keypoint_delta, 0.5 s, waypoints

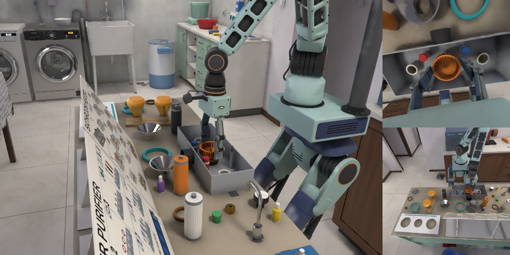R 72 482 923, -1 100 0, -40 -1 92, 85. Base. Camera 1361, 1 41 91, 100 -2 0

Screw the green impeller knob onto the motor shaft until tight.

R500487500502500495498501503 B500500500
